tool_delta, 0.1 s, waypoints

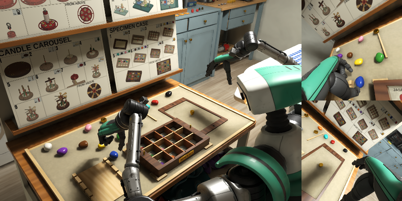R 316 524 1112, -2 100 1, -72 -2 69, 96, tips 15 -12 123, 21 106 124, 4 106 125, -13 107 122, -28 104 102. L -135 643 777, -1 100 1, 91 2 -40, 29, tips 15 -16 124, 15 -77 126, 6 -44 74, -10 -40 66, -22 -39 60. Base. Camera 709, 0 50 87, 100 -1 0

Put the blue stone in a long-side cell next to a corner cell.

R500500499t500500500i500500500m500500500r500500500l500500500 L500500502500500500499t500499500i500500500m500500500r500500500l501500500 B500500501
